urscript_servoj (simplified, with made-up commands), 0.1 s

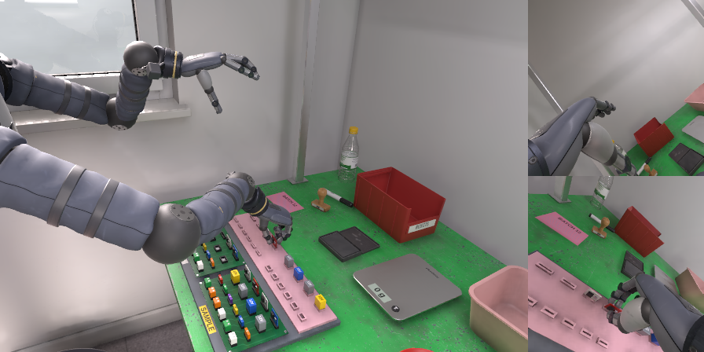R joints 59 23 -80 70 29 -57 65, 662 -112 798, 2 0 -100, 100 -4 2, 9, tips 15 34 124, 24 58 125, 6 59 125, -10 40 66, -22 39 59. L joints 60 13 -50 117 4 -83 47, 587 -26 1191, 64 -18 -74, -72 20 -67, 96, tips 15 12 123, 21 -106 124, 4 -106 125, -13 -107 122, -28 -104 102. Torso joints 724. Base. Camera 239 -823 1421, 42 78 -46, 89 -46 3
right: servoj([1.0255, 0.3979, -1.4010, 1.2291, 0.5065, -0.9880, 1.1279])
right: rq_move(232)
right: set_thumb([0.015, 0.034, 0.124])
right: set_index([0.024, 0.058, 0.125])
right: set_middle([0.006, 0.059, 0.125])
right: set_ring([-0.010, 0.040, 0.066])
right: set_little([-0.022, 0.039, 0.059])
left: servoj([1.0449, 0.2293, -0.8673, 2.0362, 0.0681, -1.4432, 0.8205])
left: rq_move(0)
left: set_thumb([0.015, 0.012, 0.123])
left: set_index([0.021, -0.106, 0.124])
left: set_middle([0.004, -0.106, 0.125])
left: set_ring([-0.013, -0.107, 0.122])
left: set_little([-0.028, -0.104, 0.102])
set_torso([0.724])
set_base([0.000, 0.000, 0.0000])

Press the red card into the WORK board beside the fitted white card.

right: rq_move(252)
right: set_thumb([0.015, 0.038, 0.124])
right: set_index([0.024, 0.052, 0.126])
right: set_middle([0.006, 0.054, 0.125])
right: set_little([-0.021, 0.038, 0.059])
